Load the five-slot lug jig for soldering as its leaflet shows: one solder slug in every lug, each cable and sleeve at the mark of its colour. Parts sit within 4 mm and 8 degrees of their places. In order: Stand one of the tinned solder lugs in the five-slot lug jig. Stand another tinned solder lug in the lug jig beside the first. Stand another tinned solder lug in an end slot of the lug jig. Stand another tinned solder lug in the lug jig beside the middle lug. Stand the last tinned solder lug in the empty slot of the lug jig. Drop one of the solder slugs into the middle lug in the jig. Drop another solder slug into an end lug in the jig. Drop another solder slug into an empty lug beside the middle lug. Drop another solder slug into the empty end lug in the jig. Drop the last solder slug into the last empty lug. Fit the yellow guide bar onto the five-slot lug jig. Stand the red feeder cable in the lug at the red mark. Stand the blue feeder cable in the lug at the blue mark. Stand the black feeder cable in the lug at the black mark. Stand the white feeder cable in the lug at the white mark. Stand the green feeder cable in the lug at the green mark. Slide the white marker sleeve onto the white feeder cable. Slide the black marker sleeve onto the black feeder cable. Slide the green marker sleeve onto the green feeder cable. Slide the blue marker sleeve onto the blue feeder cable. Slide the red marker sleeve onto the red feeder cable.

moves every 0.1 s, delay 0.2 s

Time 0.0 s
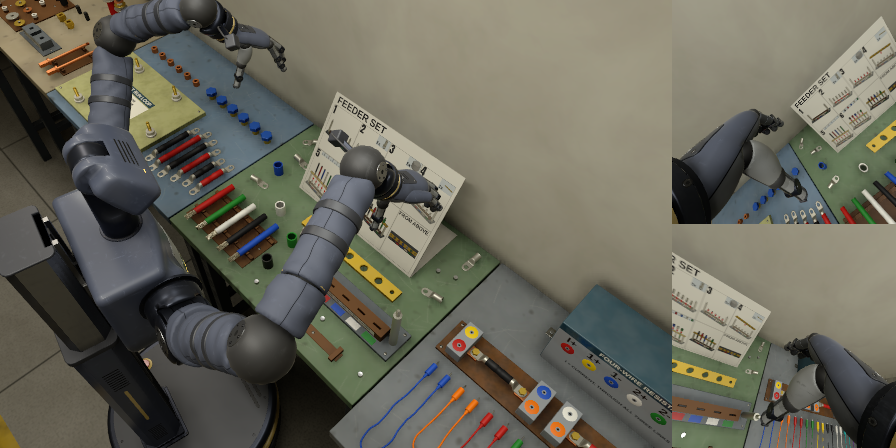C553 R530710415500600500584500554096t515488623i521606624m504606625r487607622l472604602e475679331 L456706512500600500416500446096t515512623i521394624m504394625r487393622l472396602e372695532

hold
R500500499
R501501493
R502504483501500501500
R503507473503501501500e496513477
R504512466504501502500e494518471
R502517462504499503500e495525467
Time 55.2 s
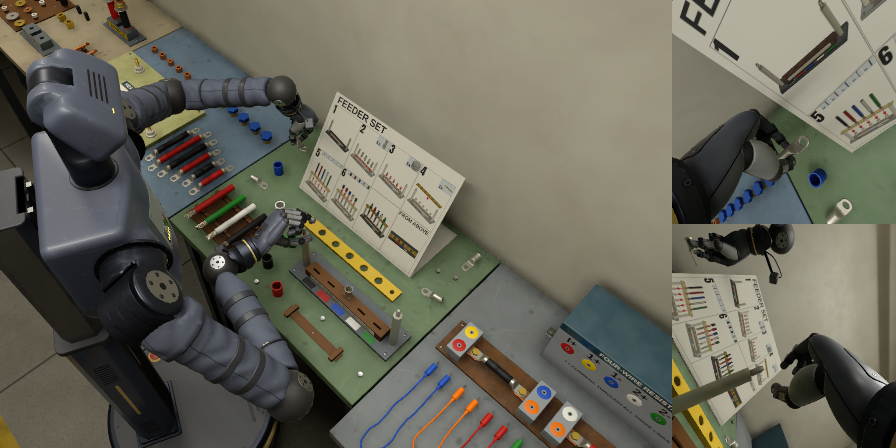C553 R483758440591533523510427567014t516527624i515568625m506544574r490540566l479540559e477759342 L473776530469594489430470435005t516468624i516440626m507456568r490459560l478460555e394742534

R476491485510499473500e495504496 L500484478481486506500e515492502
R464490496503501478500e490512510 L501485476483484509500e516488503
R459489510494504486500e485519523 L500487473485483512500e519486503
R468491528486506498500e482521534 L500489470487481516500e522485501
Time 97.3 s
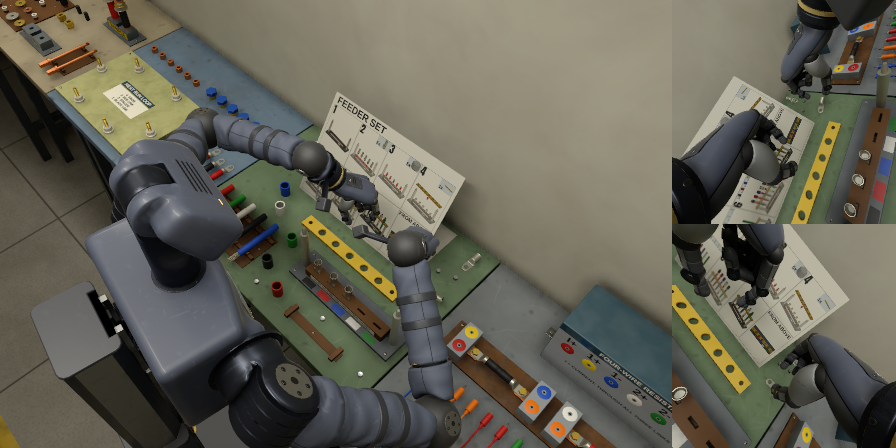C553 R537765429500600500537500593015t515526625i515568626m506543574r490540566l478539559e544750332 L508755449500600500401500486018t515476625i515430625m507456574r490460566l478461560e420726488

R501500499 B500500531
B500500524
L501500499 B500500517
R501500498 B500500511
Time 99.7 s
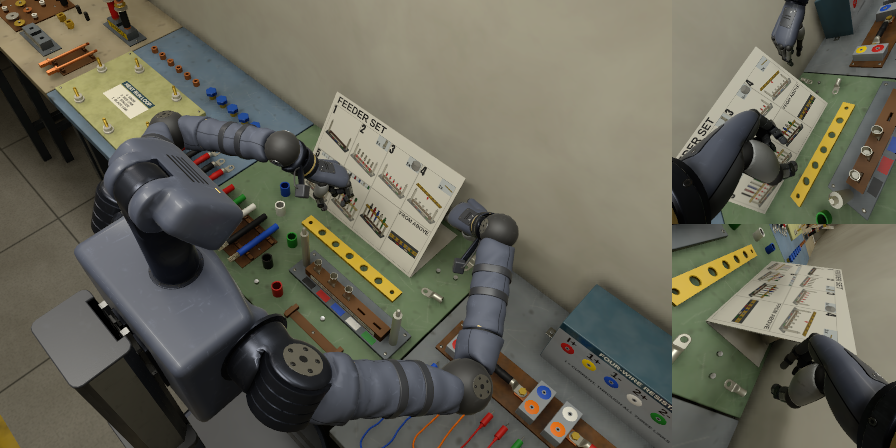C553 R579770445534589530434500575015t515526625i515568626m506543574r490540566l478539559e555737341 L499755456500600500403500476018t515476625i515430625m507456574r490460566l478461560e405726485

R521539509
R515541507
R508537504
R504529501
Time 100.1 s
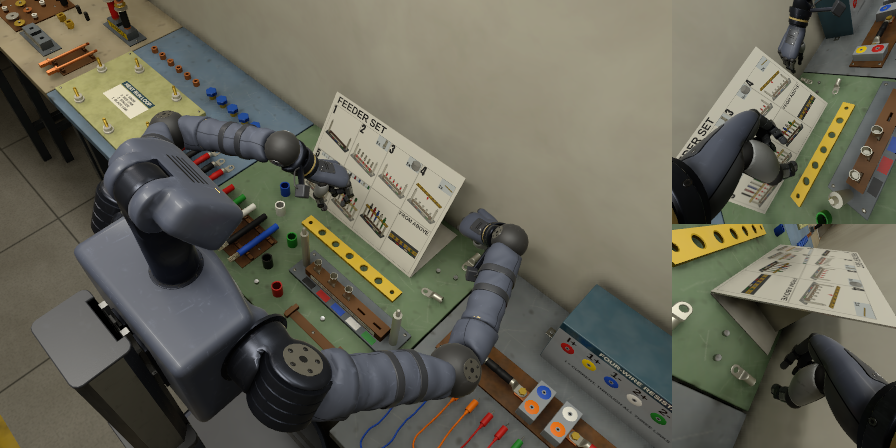C553 R588788449534589530434500575015t515526625i515568626m506543574r490540566l478539559e551740350 L499755456500600500403500476018t515476625i515430625m507456574r490460566l478461560e405726485

R501520500
R500510500
hold
hold
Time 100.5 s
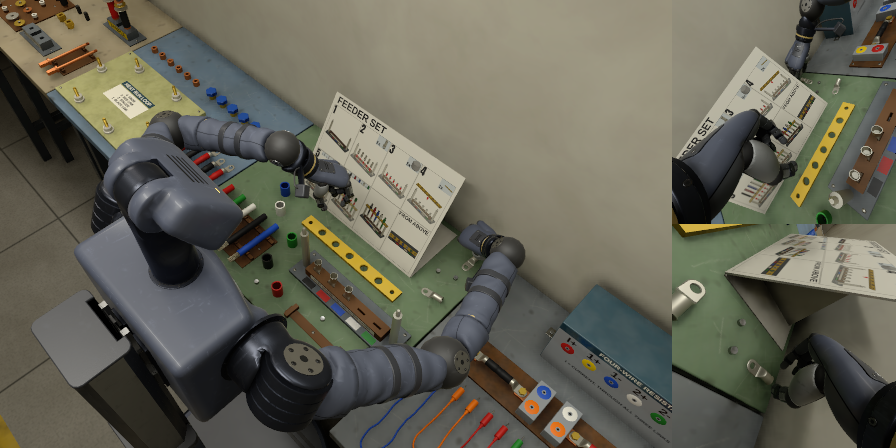C553 R589795450535589530434500575015t515526625i515568626m506543574r490540566l478539559e548742353 L499755456500600500403500476018t515476625i515430625m507456574r490460566l478461560e405726485

R500503499
R500508499500501500500
R500511500500502500500
R501511500
R500511500
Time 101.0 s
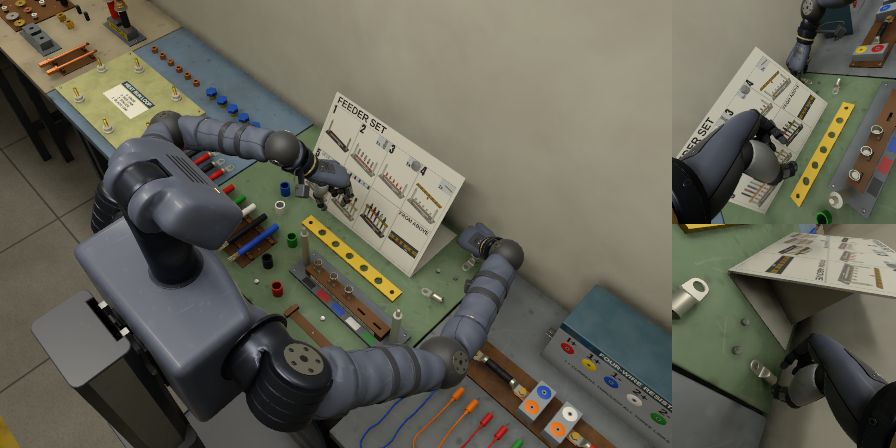C553 R589798449535589530435500576015t515526625i515568626m506543574r490540566l478539559e548743353 L499755456500600500403500476018t515476625i515430625m507456574r490460566l478461560e405726485

R500509500
R500507500
R500504500
R500502500
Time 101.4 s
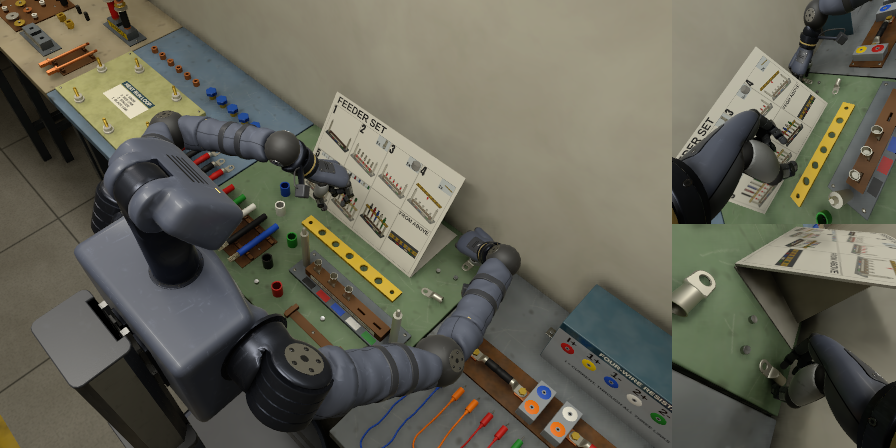C553 R589802449535589529436500577015t515526625i515568626m506543574r490540566l478539559e546744355 L499755456500600500403500476018t515476625i515430625m507456574r490460566l478461560e405726485

hold
hold
hold
hold
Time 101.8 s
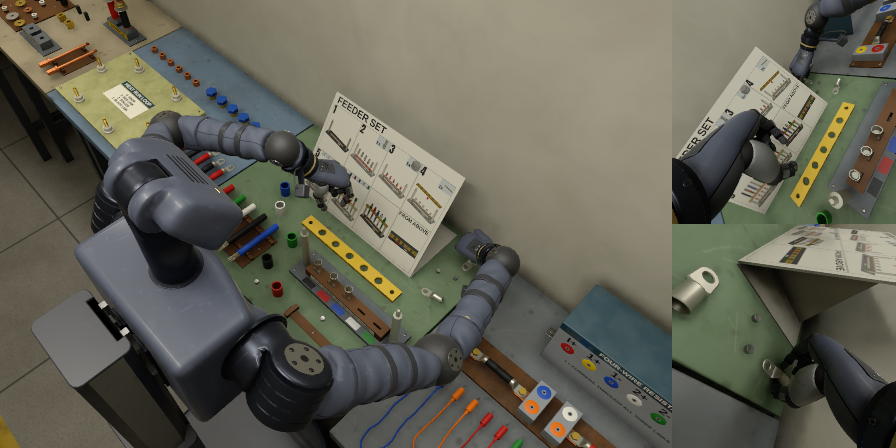C553 R589803449535589529436500577015t515526625i515568626m506543574r490540566l478539559e546744355 L499755456500600500403500476018t515476625i515430625m507456574r490460566l478461560e405726485

Rt501505500i501493500
Rt501506500i501492500
Rt500506500i501492500
Rt500505500i501492500
Rt500501499i501495499
Rt501505498i501493497m500500499
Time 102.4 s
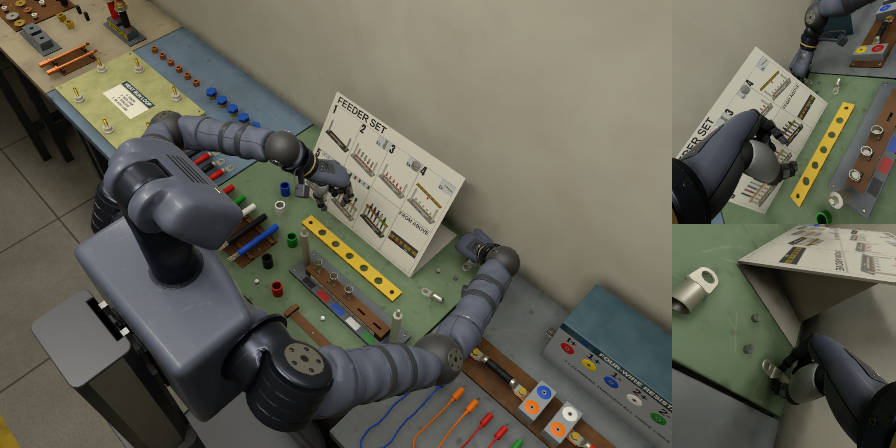C553 R589803449535589529436500577005t515531625i516560627m506543574r490540566l478539559e546744355 L499755456500600500403500476018t515476625i515430625m507456574r490460566l478461560e405726485

Rt501510497i501490496m500500497r500500497l501500498
Rt501513496
Rt501512497m500500497r500500497l501501497
Ri502491497m500500497r500500497l501500497
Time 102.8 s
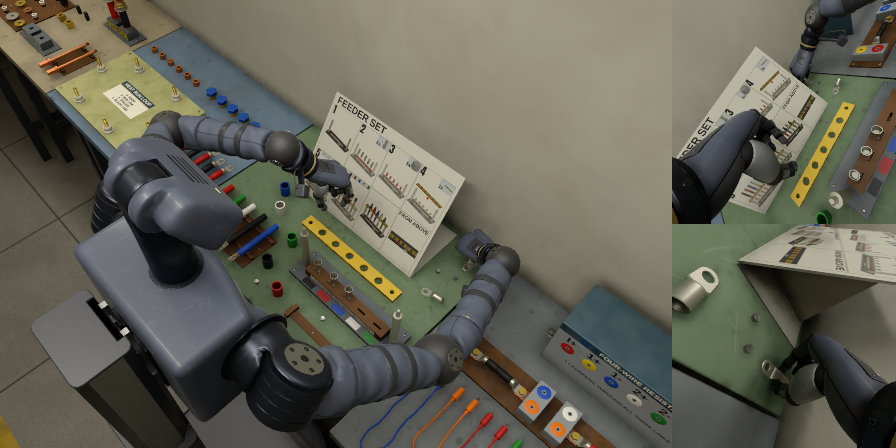C553 R589803449535589529436500577004t515532624i516558626m506543571r490540563l479539558e546744355 L499755456500600500403500476018t515476625i515430625m507456574r490460566l478461560e405726485

Ri502490496m500500497
Rm500500497r500500497l500500498
hold
R500499500t501510497i501490497m500500497r500501497l500500498
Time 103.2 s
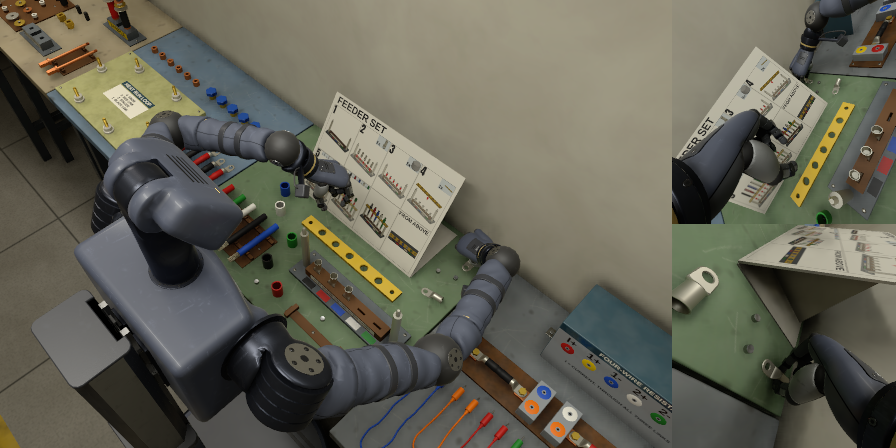C553 R589803449535589529436500577004t515532624i516558625m507544568r490540560l479539555e546744355 L499755456500600500403500476018t515476625i515430625m507456574r490460566l478461560e405726485

R500491500 L504499499498503498500
R499482499501500500500m500500497r500501498l500501498 L509498498495507496500
R493473495503497501500 L514497497491511495500
R485468491506494503500 L518496496488514493500
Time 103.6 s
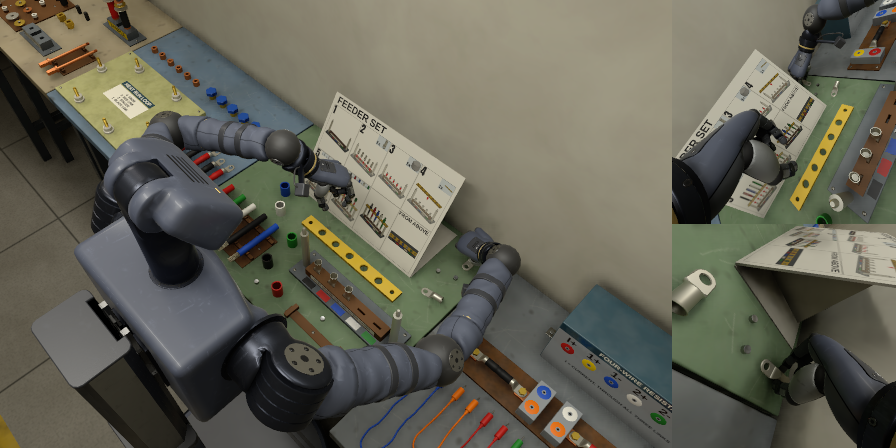C553 R589799449535589530436500577004t515532624i516558625m507544565r491541558l479540553e547744353 L501755455503600496402502480018t515476625i515430625m507456574r490460566l478461560e404726485

R473467484509489505500m500501498r499501499l500501499e507506464 L521494496486518491500
R463470478512485507500e503510459 L523494496484520489500
R458474475514482509500e498513461 L523495496483521488500
R457477475515481510500t501511497r500502499l500501499 L523496496483522488500
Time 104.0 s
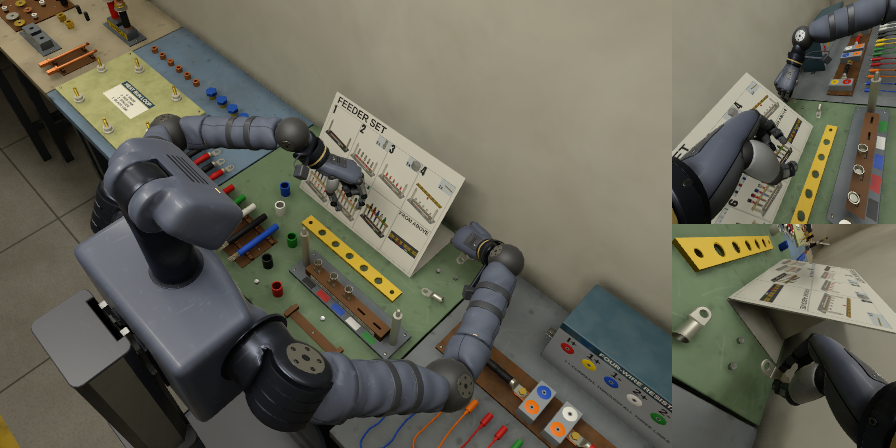C553 R575784442521585548424484563005t515532624i516558625m507545563r490542557l478541551e550746339 L511752452512595471401515508018t515476625i515430625m507456574r490460566l478461560e405729484

R456479476517480510500 L523496495483522488500
R455479477518478511500 L523496494482522488500
R456480477518478511500 L522496492482522488500
R456480478518478511500 L522496490483522488500
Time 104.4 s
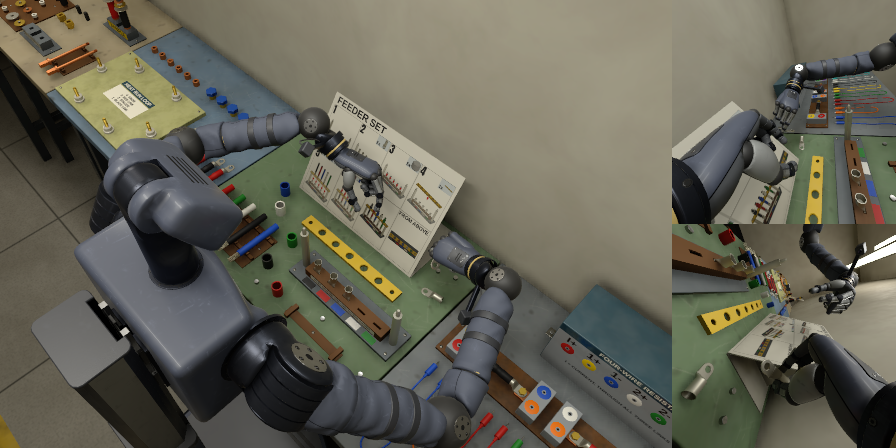C553 R558775434496574568414463535005t515532624i516558625m507545563r490543556l478542551e546753326 L520750450514583447411534530018t515476625i515430625m507456574r490460566l478461560e416737480

R456479480518478511500 L519497486484521489500
R456477482518478511500e489511502 L516497483485520490500
R457476485517479510500e490509506 L507499481487516491500
R459476489516480509500e490509510 L498500480490513493500
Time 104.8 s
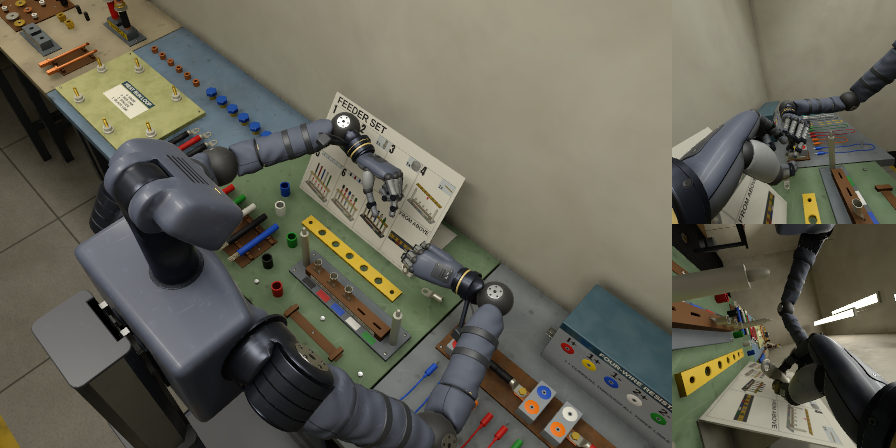C553 R538765425463551578416446496005t515532624i516558625m507545563r490543556l478542551e541759323 L528748443506566425430556544018t515476625i515430625m507456574r490460566l478461560e436742471

R466475494514483508500 L492501483494507496500
R474477499511487507500 L491501486498502499500
R485482502508490505500 L493501492
R493488503505493504500
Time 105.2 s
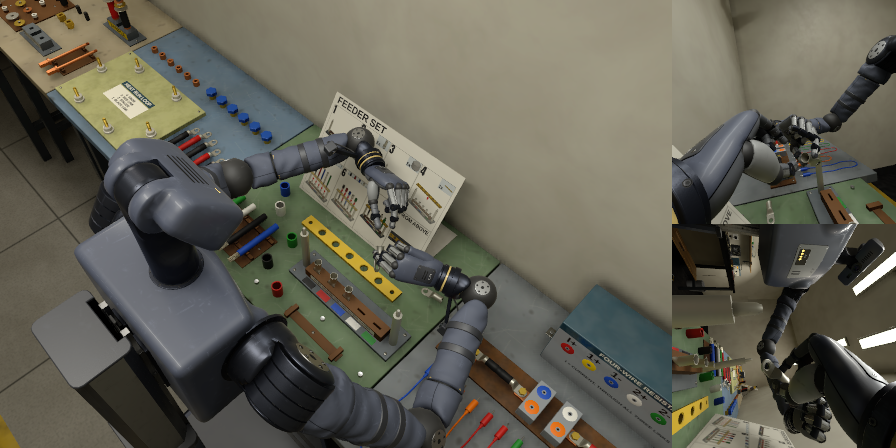C553 R522754421440530574428441465005t515532624i516558625m507545563r490543556l478542551e537762328 L526748435501558418440565546018t515476625i515430625m507456574r490460566l478461560e439746466

R498494503
R500498501501499501500
hold
hold
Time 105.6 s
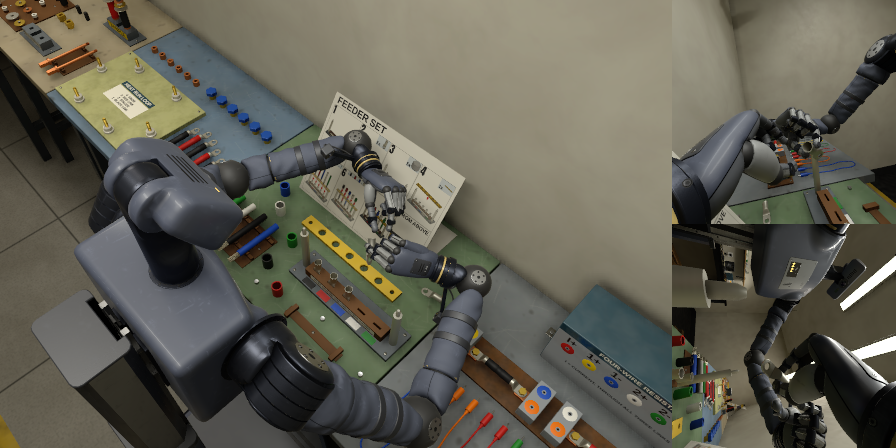C553 R520750422434524571432440457005t515532624i516558625m507545563r490543556l478542551e537762332 L525748435500558418439565546018t515476625i515430625m507456574r490460566l478461560e438746467

L497500496500500502500
L494501491501499503500
L492502488501499503500
L491502488500499502500
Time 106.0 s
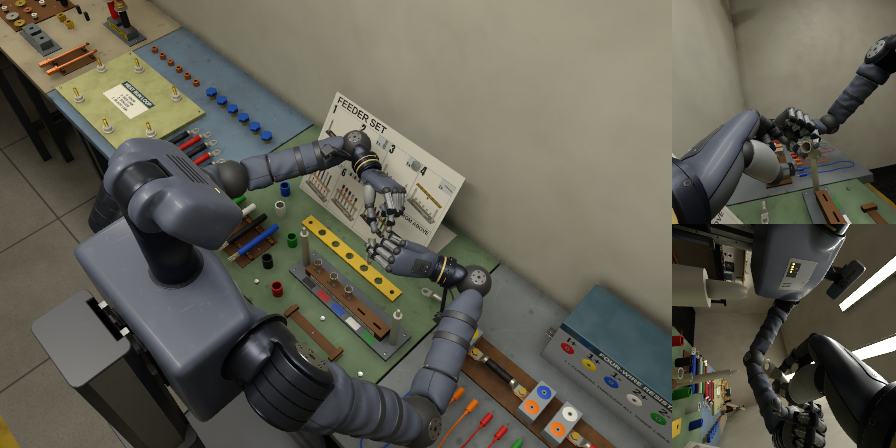C553 R520750422434524571432440457005t515532624i516558625m507545563r490543556l478542551e537762332 L524748433499558419438563546018t515476625i515430625m507456574r490460566l478461560e436747467

L492501489
L493500490
L495500492
L496500495
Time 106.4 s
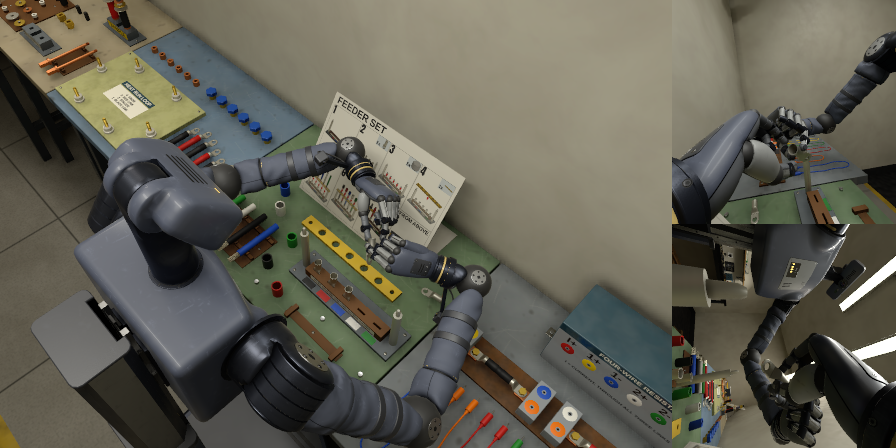C553 R520750422434524571432440457005t515532624i516558625m507545563r490543556l478542551e537762332 L521749428499558419436562545018t515476625i515430625m507456574r490460566l478461560e432750467

hold
L499500499
hold
hold
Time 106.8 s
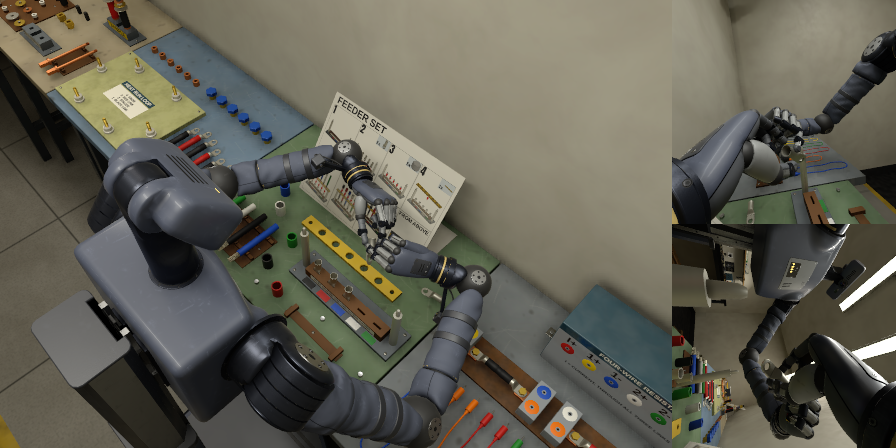C553 R520750422434524571432440457005t515532624i516558625m507545563r490543556l478542551e537762332 L520749427499558419436562545018t515476625i515430625m507456574r490460566l478461560e431751467

Lt500495500i500504500
Lt500494500i500505500
Lt500494500i500505500
Lt500495500i501505500
Lt500495500i501505500
Lt500495500i501505500
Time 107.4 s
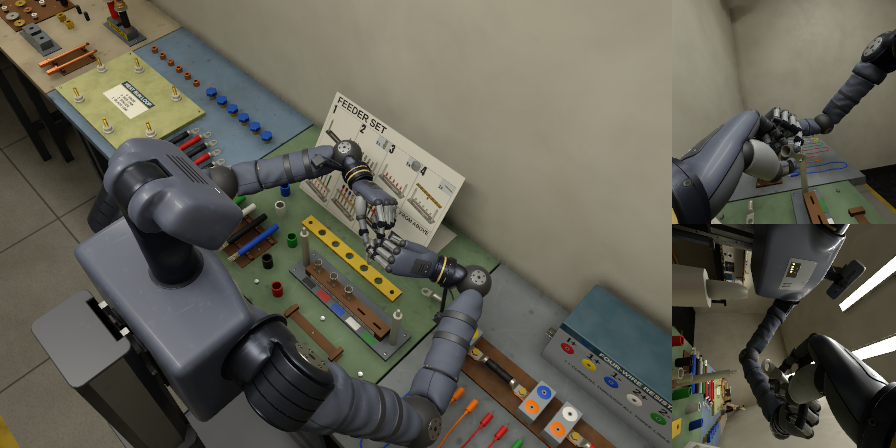C553 R520750422434524571432440457005t515532624i516558625m507545563r490543556l478542551e537762332 L520749427499558419436562545009t515470625i515435625m507456574r490460566l478461560e431751466

Lt500495500i500505500
Lt500497499i500502499
Lt501493498i501506498m500500499r500500499l501499499
L500500500t501489496i502510496m500500497r500500497l501500497
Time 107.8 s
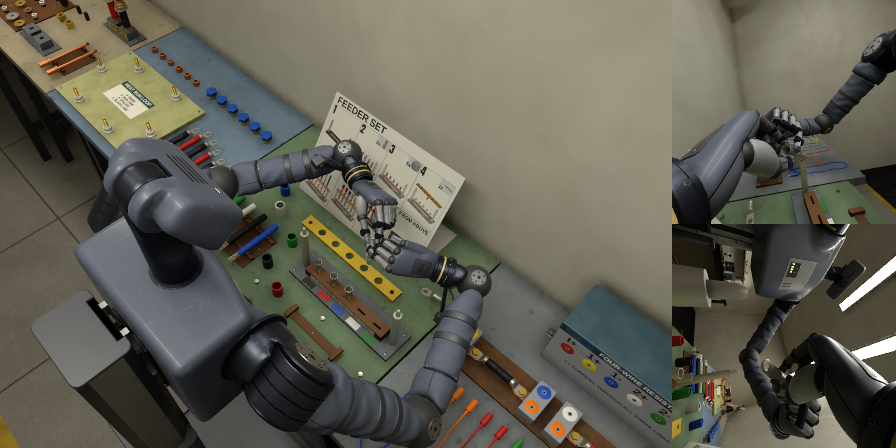C553 R520750422434524571432440457005t515532624i516558625m507545563r490543556l478542551e537762332 L520749427499558419436562545004t515467625i515439626m507456574r490460566l478461560e431751467

Ll501500497
Li501510497m500500497r500500497l501500497
Lm500500497r500500497l501500497
Lm500500497
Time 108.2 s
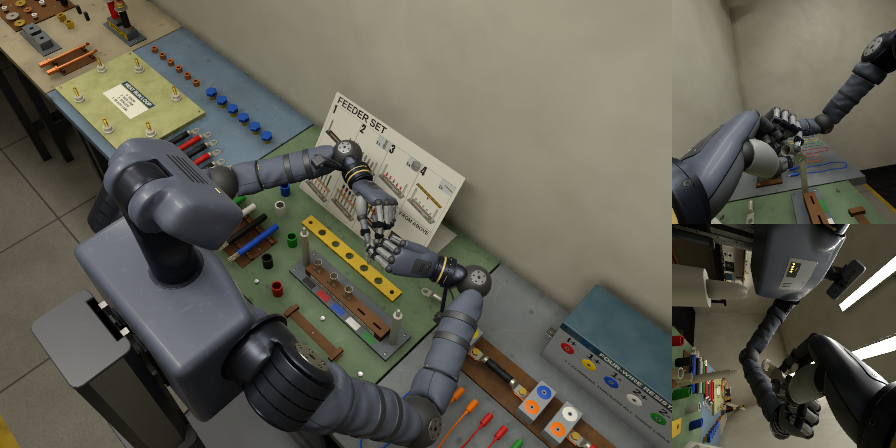C553 R520750422434524571432440457005t515532624i516558625m507545563r490543556l478542551e537762332 L520749427499558419436562545003t515466624i516440625m507456571r490460563l479461557e431751466

Lm500500497r500500497l500500498
Rt501508498i501493498
Rt500503499i500498499 Lm500500497r500499497l500499498
Rt500499500i500501500
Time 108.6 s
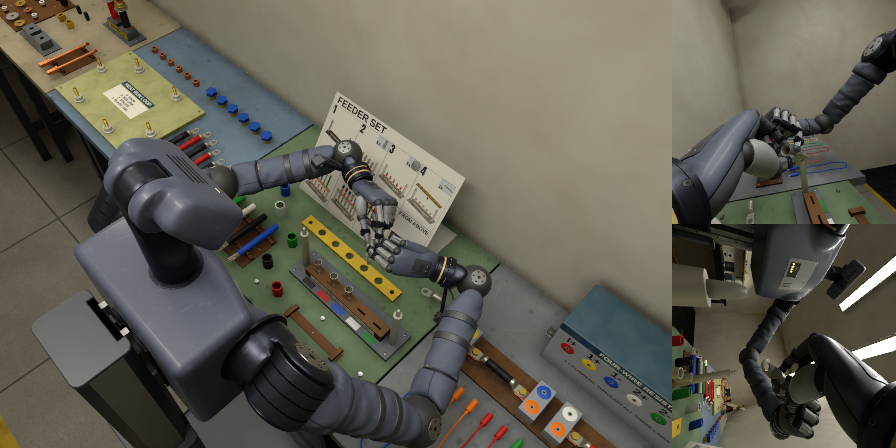C553 R520750422434524571432440457005t515532624i516558626m507545563r490543556l478542551e537762332 L520749427499558419436562545003t515466624i516440625m507456568r490460560l479461554e431751466

Rt500498500i500502500 Lm500500497l500499498
Rt500497500i499503500
Rt500496500i499504500 Lm500499498r500499499l500499499
Rt500491500i499511500m500499505r500498504l501498504
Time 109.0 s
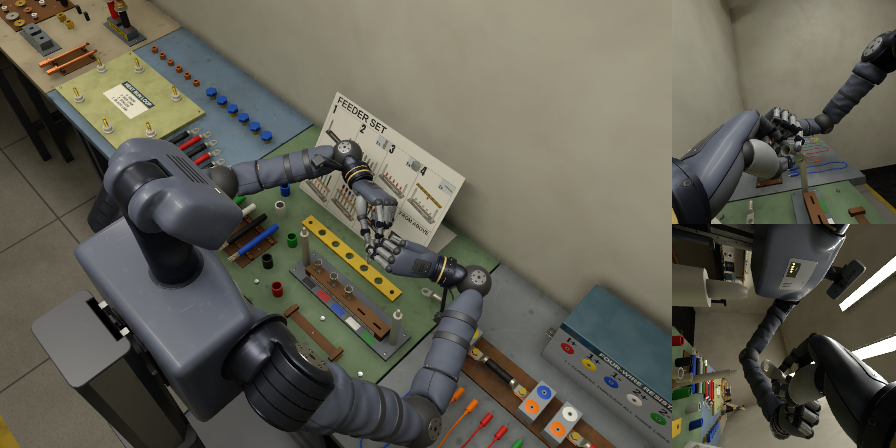C553 R520750422434524571432440457008t515529624i516561626m507545563r490543556l478542551e537762332 L520749427499558419436562545003t515466624i516440625m507456564r490459558l479460552e431751466

Rt500494500m500499504r500499503l500499503
Rm500499508r500498507l501498506 Li502510497m500500499r499499499l500499499
Rr500499504l500499503
Rm500500503r500500504l500500503
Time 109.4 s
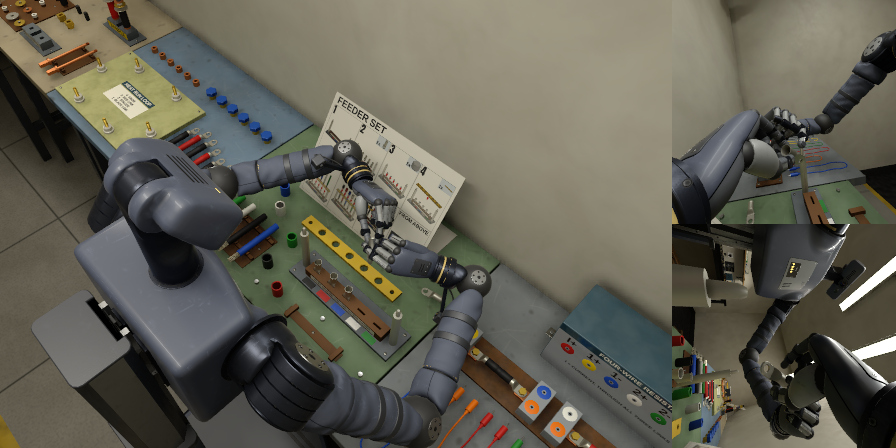C553 R520750422434524571432440457020t515522624i515571626m507543569r490541561l478540556e537762332 L520749427499558419436562545004t515466624i516439625m507455563r490458556l478458551e431751466

Rm499500502r500500502l500500502
R500499499m499500502r500500502 L499500501
R505499493 L494500507
R512498488m500500502r500500502l501500501 L489501513501499501500
R520492488r500499501 L487501513507497505500
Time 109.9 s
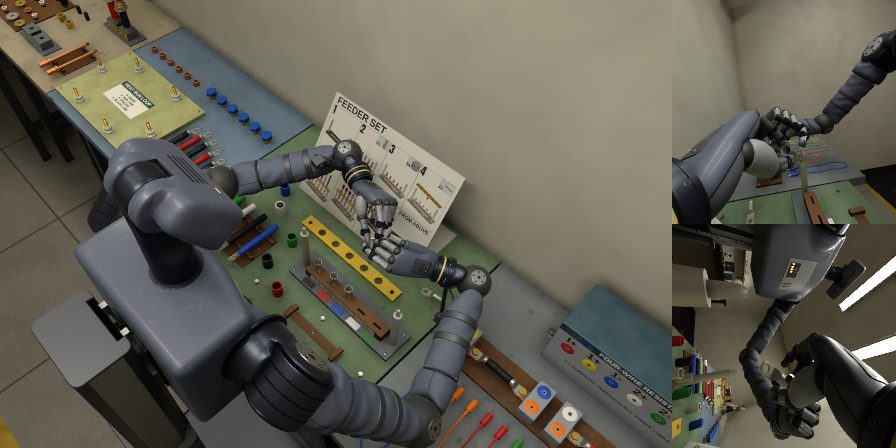C553 R521750422434524571432440457021t515522624i515572626m506543572r490541564l478540558e537762331 L519749427499558419436562545003t515466624i516439625m507455563r490458556l478458551e430751467

R528489493499501500500i500499500r500499501 L488502509513494509500e480484519
R535499504495507500500m500501501l500499501 L491504503518491513500
R539513514492515501500e509491500 L494507497521490515500
R533525516490520501500e503498492 L497507491523490516500
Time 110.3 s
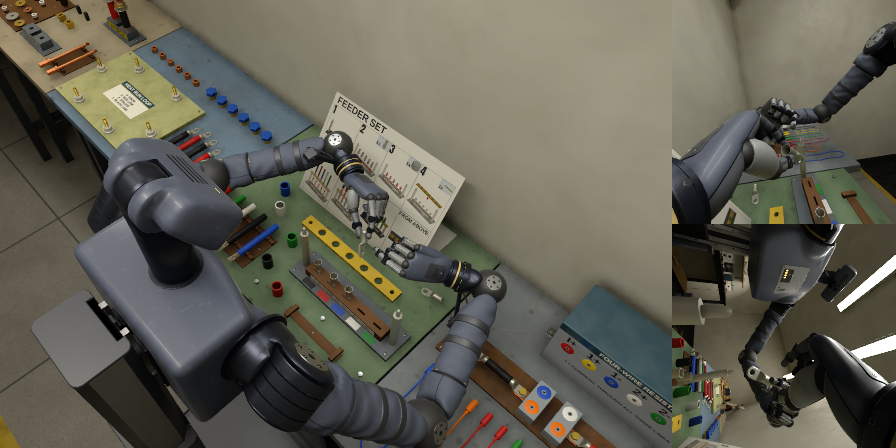C553 R531747418435525572432440459020t515522624i515572626m506543574r490540566l479540559e541758331 L514750432498568427428549548003t515466624i516439625m507455563r490458556l478458551e422745474

R524532512489521501500e496505484 L499507487524490516500
R516534508489519501500 L501507486524489515500
R512530506491516501500 L502507486523488515500
R507524505494512501500 L503507485522487515500
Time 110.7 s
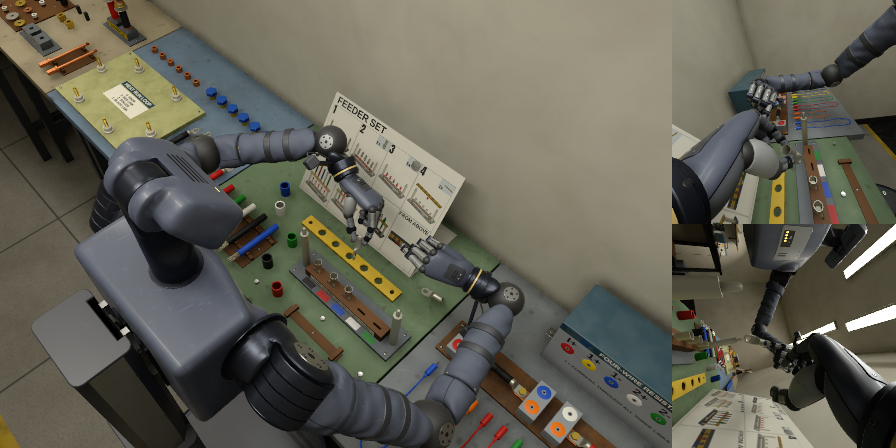C553 R544759425456536582426434489021t515522624i515572626m506544574r490540566l479539560e540759326 L513755429488588453413513547003t515466624i516439625m507455563r490458556l478458551e424733480

R504518504496508500500 L503508484522486515500
R502510502498504500500 L504510484522483513500
L504511483521481510500
L503513482518478505500
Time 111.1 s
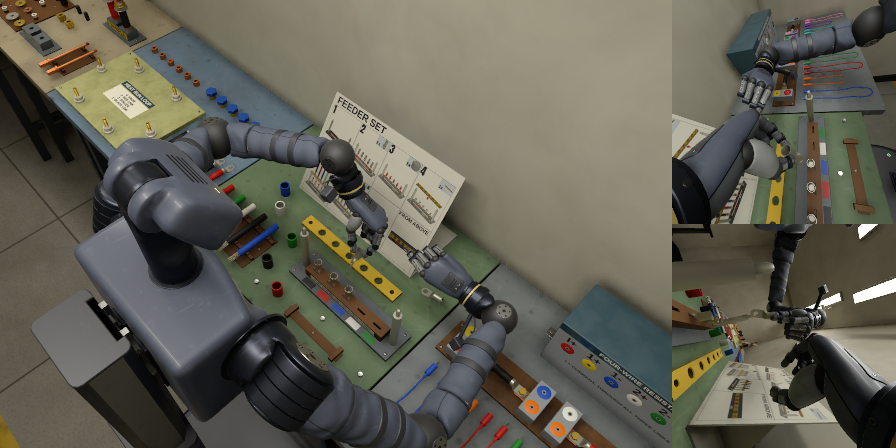C553 R548769427469543585426433506021t515522624i515572626m506544574r490540566l479539560e538761324 L513758424474595480406480528003t515466624i516439625m507455563r490458556l478458551e437723479

L502514481515475500500
L502515482511473494500
L501517483508474489500
L500519485506476486500
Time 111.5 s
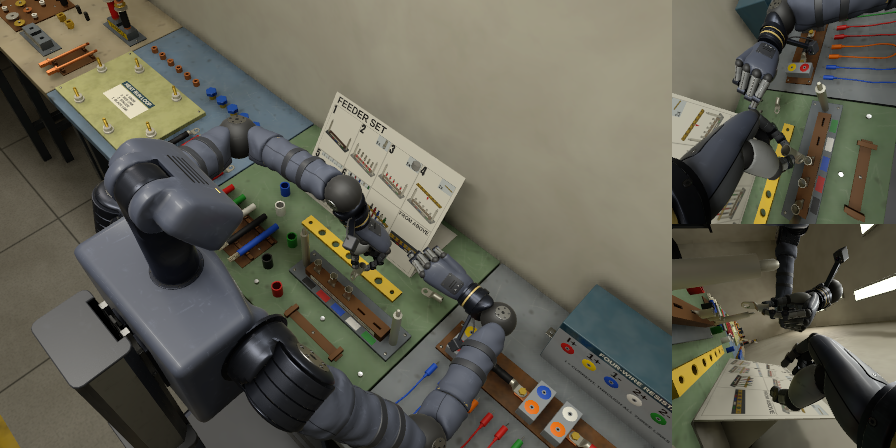C553 R548769427469543585426433507021t515522624i515572626m506544574r490540566l479539560e538761324 L515765416475597496405475483003t515466624i516439625m507455563r490458556l478458551e449722473

L500520487505478486500
L500521491504481488500
L501522494503484491500
L500520496502491495500
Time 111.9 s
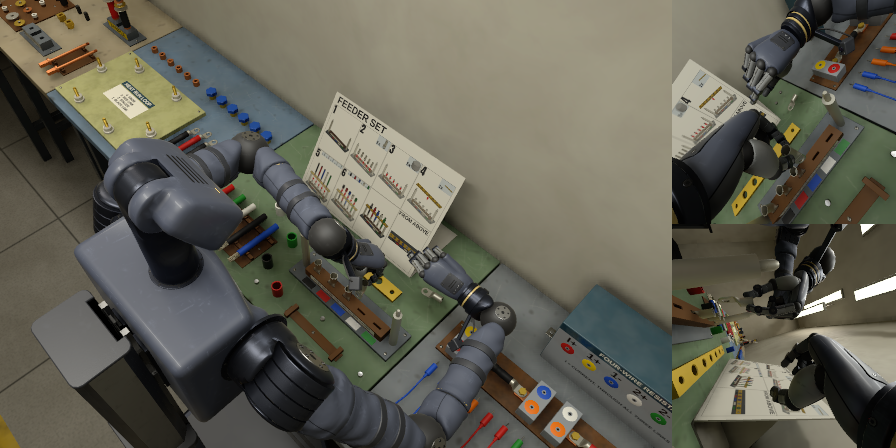C553 R548769427469543585426433507021t515522624i515572626m506544574r490540566l479539560e538761324 L516773411494600498411493454003t515466624i516439625m507455563r490458556l478458551e452730467

L500517499
L500510500
hold
hold
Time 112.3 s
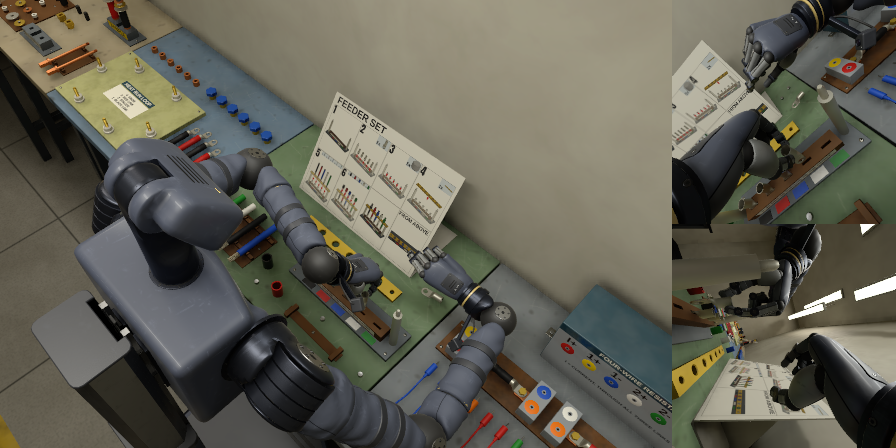C553 R548769427469543585426433507021t515522624i515572626m506544574r490540566l479539560e538761324 L516781409500600500417500445003t515466624i516439625m507455563r490458556l478458551e452735464

hold
L499501500501502498500
L498502500501504496500
L498503500501503497500
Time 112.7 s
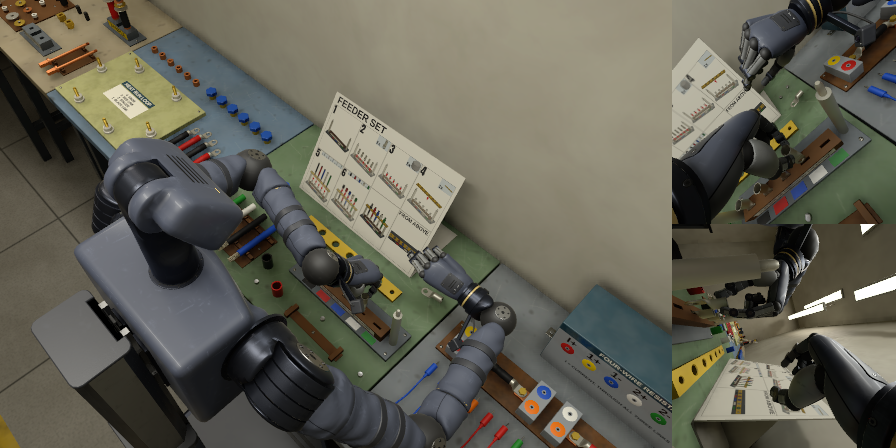C553 R548769427469543585426433507021t515522624i515572626m506544574r490540566l479539560e538761324 L516781409500600500417500445003t515466624i516439625m507455563r490458556l478458551e452735465

L499504501
L499505500
L500504500e500499501
L500504500e501498500
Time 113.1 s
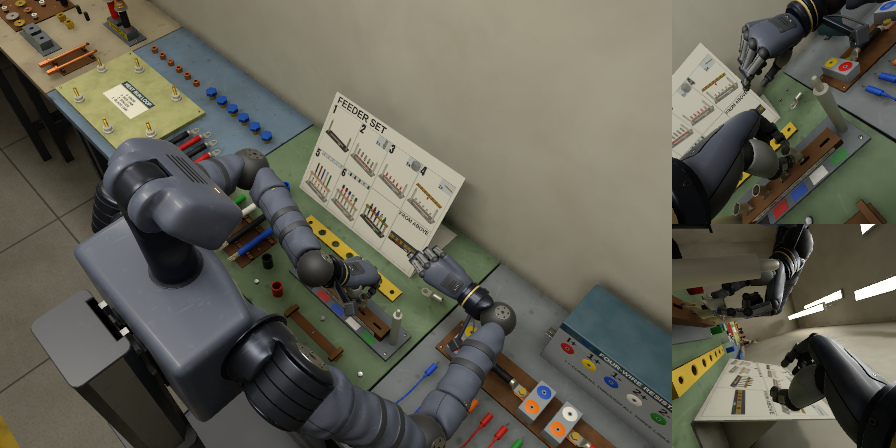C553 R548769427469543585426433507021t515522624i515572626m506544574r490540566l479539560e538761324 L516783410504600501415504448003t515466624i516439625m507455563r490458556l478458551e450736465

L500503500
L500502500
hold
hold
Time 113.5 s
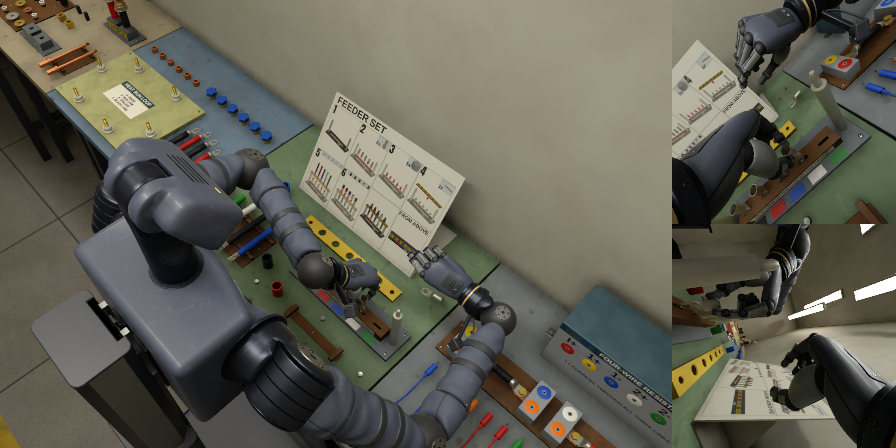C553 R548769427469543585426433507021t515522624i515572626m506544574r490540566l479539560e538761324 L516785410504600501415504448003t515466624i516439625m507455563r490458556l478458551e450736465

L500503500
L499507500t502490497r500499500
L499509500
L500509500
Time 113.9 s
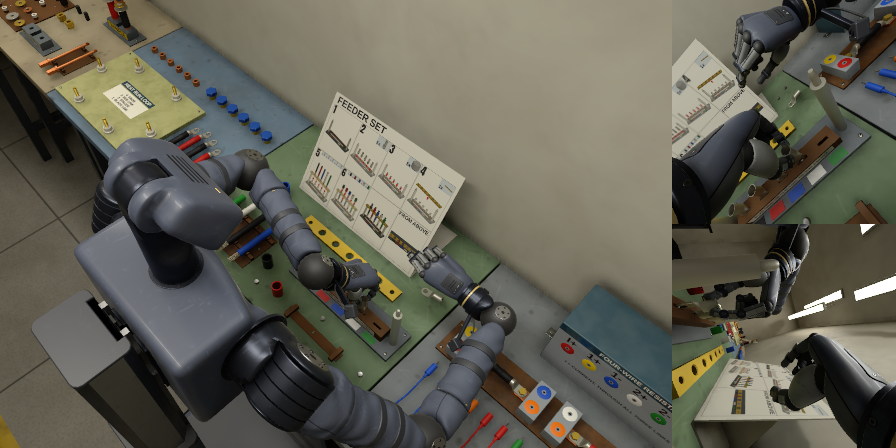C553 R548769427469543585426433507021t515522624i515572626m506544574r490540566l479539560e538761324 L516786410504600501415504448003t515466624i516439625m507455563r490458556l478458551e450737465

L500508500
L500505500
L500502500
hold
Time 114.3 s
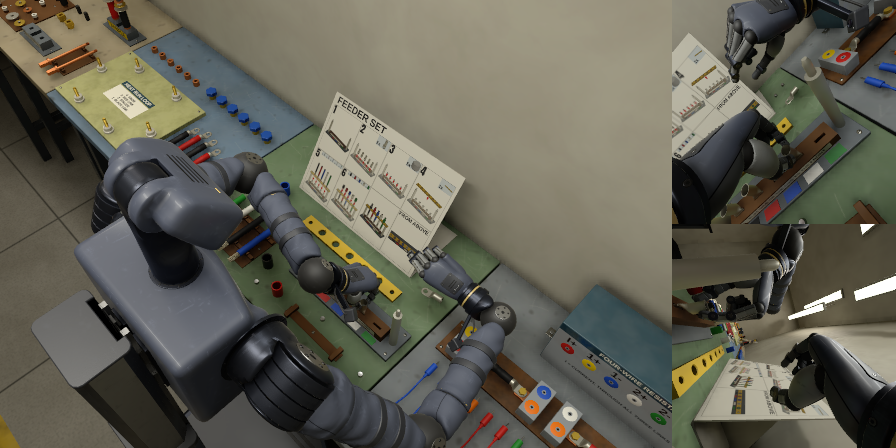C553 R548769427469543585426433507021t515522624i515572626m506544574r490540566l479539560e538761324 L516789410504600501415504448003t516466624i516439625m507455563r490457556l478458550e449738465

hold
Rt500503500i500497500 Lt501493498i501508498
Rt501505499i501494499m500500499l500501499 Lt500497499i500503499
Rt500503500i500497500m500500501l500501500 Lt500501500i500499500
Rt500503499i500496499m500500499 Lt500502500i500498500
Rt500499500i500501500m500500501 Lt500503500i500497500
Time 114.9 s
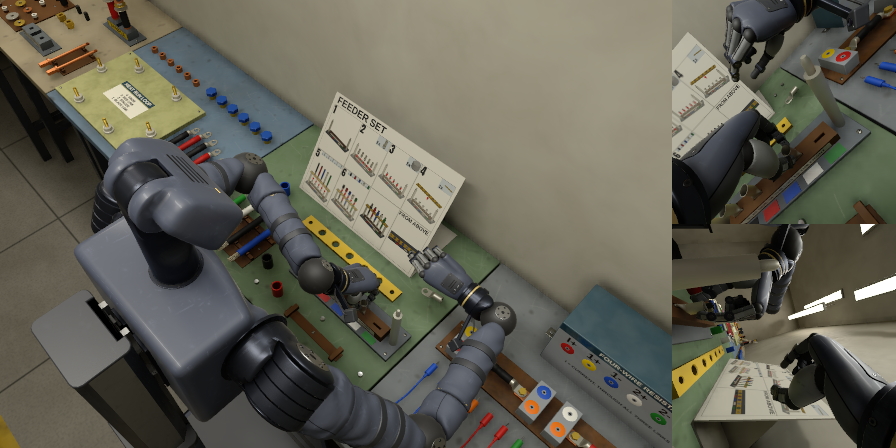C553 R548769427469543585426433507015t515526624i515568625m506543574r490540566l478539559e538761324 L516789410504600501415504448006t515467624i516438626m507455563r490457556l478458550e449738465

Lt500504500i500496500
Rt500499501 Lt500505500i499496500m500501505r500501502l500502504
Lt500504500m500501506r500502506l500501503
Lm499500506r500501504l501502506
Lm499500504l501501503
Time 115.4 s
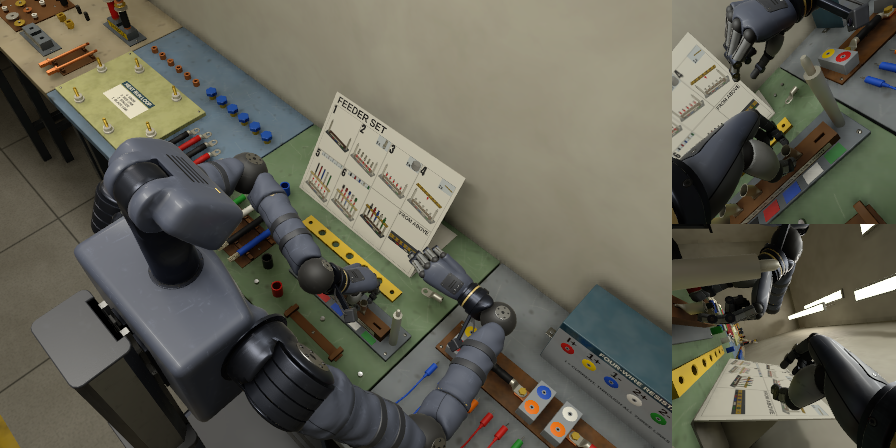C553 R548769427469543585426433507016t515525624i516568625m506543575r490540566l478540560e538761324 L516789410504600501415504448013t515472624i515433626m507456567r490458559l478460553e449738465

R500500500499501500500 L500499500m499499504r500500502
R501500500496502500500 L500492500m500500502l500500502
R501500500492504499500 L499484500m500500502r500500502
R502501500488506499500 L499475501m500500502r500500502
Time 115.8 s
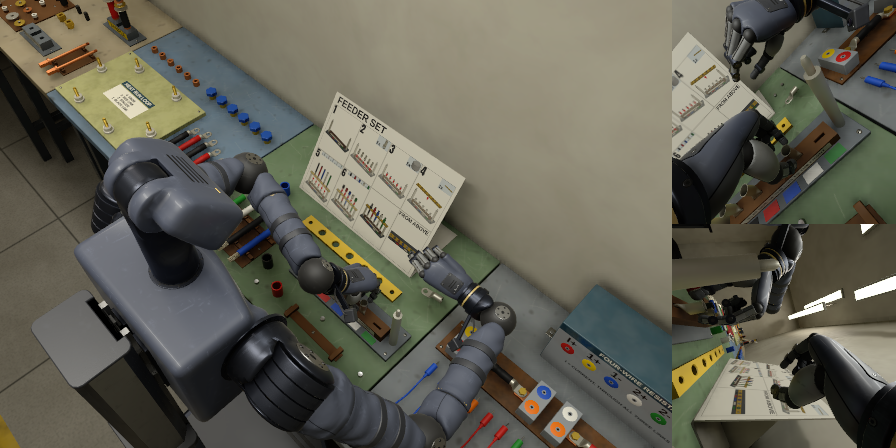C553 R548769427470544585426433508016t515525625i516568625m506543575r490540566l478540560e538761323 L516789410504600501415504448014t515473624i515433626m506456571r490459562l479461556e450738465

R503502499483508499500 L499469504r500500502l500500502e504484507
R504503499479510499500 L496463516500501500500m500500502r500500502e496477516
R505503500475511499500 L492460530500502500500e482474526
R504502502473511498500 L488463544500508501500r500501501l501500501e464470535
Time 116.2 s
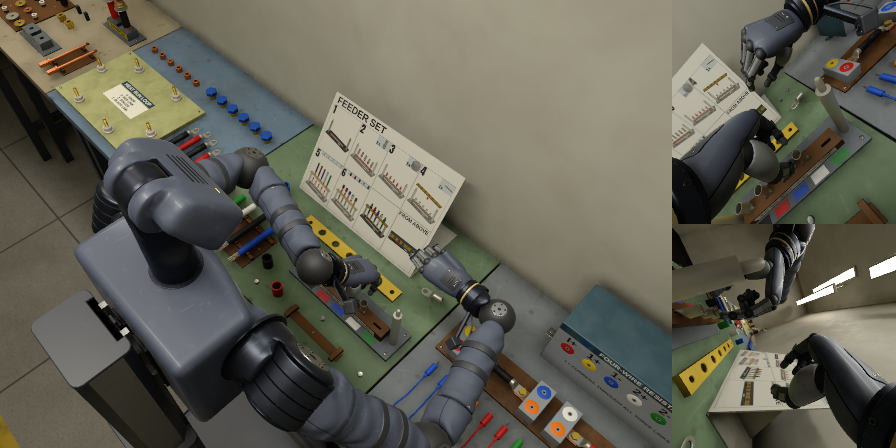C553 R549771426478561576427438529016t515525625i516568625m506543575r490540566l478540560e541757317 L515778411504600501415504448014t515473624i515433626m506456573r490459564l478461559e450731469

R504502502473512498500 L485470552500514502500r500501501e447470539
R504503502473512499500 L484476555499517502500e438470535
R504503502473512499500 L485481552499517502500
R505504502473513499500 L488485545500515501500
